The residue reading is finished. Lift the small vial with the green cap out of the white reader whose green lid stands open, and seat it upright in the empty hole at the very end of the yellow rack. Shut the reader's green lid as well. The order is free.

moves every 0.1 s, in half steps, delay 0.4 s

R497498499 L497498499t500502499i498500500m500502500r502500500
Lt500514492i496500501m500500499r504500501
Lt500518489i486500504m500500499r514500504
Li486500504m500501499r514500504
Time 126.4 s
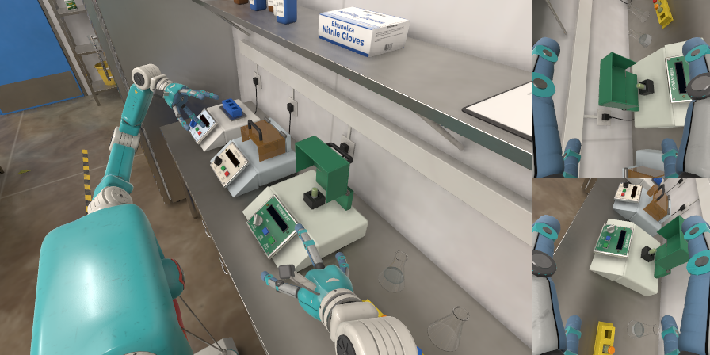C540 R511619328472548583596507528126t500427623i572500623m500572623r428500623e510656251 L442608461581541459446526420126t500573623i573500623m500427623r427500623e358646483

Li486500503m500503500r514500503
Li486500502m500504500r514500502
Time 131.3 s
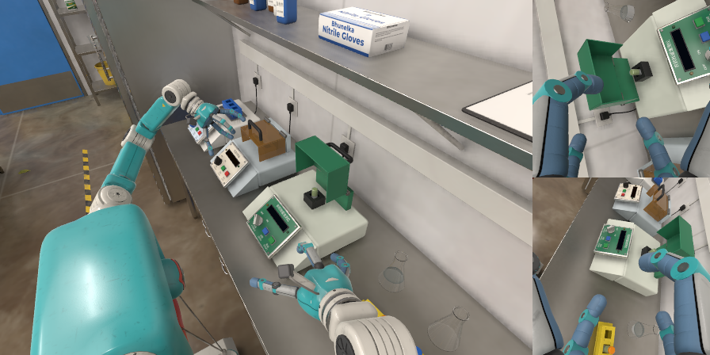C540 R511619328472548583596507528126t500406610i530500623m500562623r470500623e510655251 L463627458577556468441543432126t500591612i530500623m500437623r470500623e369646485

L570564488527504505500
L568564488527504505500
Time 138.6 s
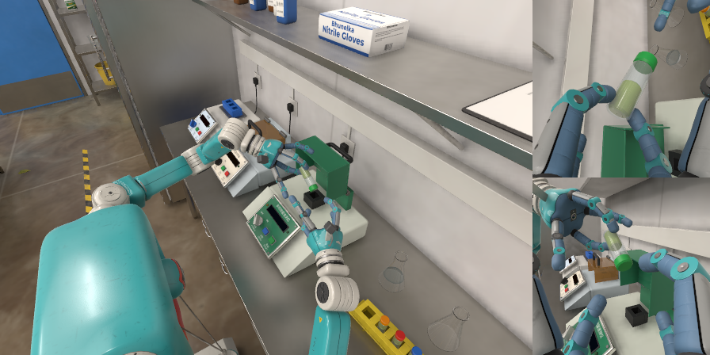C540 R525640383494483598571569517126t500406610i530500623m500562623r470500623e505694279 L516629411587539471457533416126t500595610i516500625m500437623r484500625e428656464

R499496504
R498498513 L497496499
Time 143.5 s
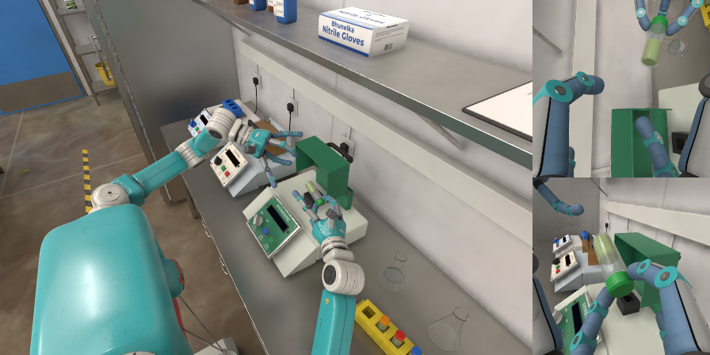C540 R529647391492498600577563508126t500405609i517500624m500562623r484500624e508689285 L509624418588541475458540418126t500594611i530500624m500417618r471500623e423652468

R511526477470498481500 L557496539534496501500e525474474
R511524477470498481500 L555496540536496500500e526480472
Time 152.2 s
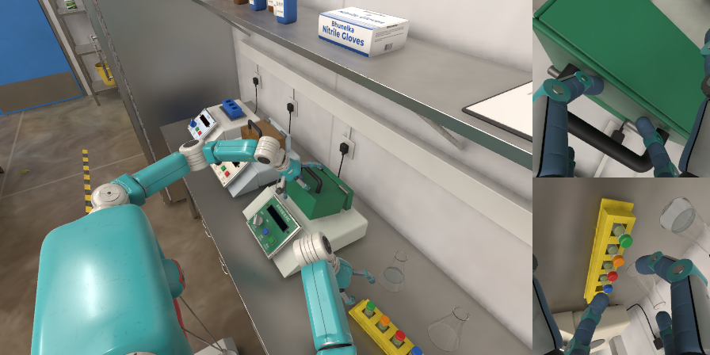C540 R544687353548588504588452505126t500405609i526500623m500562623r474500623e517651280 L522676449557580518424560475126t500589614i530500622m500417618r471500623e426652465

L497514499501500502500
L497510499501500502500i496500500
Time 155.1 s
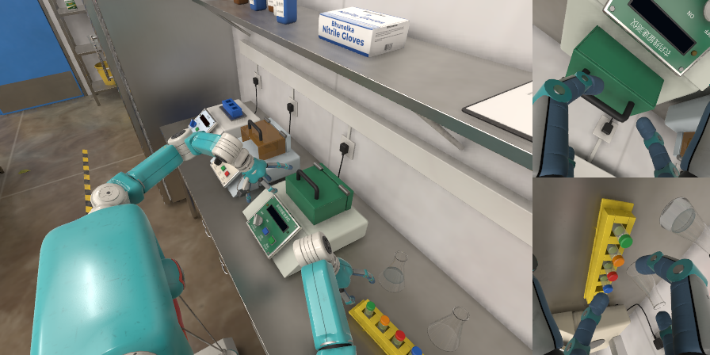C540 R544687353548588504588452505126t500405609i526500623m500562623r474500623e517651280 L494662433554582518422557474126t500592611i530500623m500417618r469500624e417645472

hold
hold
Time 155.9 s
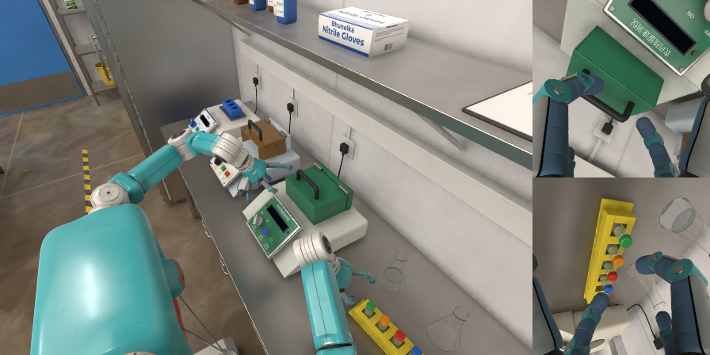C540 R544687353548588504588452505126t500405609i526500623m500562623r474500623e517651280 L494662433554582518422557474126t500593611i530500623m500417618r469500624e417645472

hold
hold
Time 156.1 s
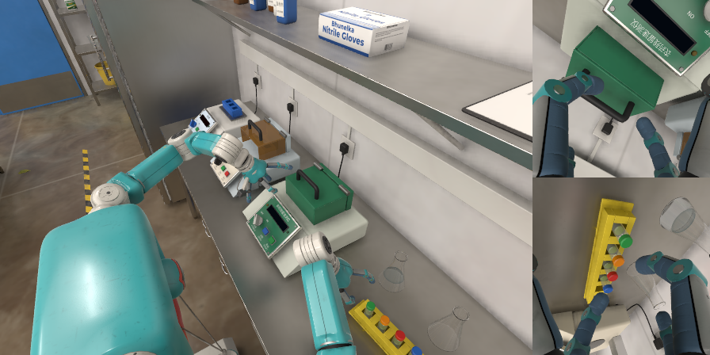C540 R544687353548588504588452505126t500405609i526500623m500562623r474500623e517651280 L494662433554582518422557474126t500593611i530500623m500417618r469500624e417645472

done
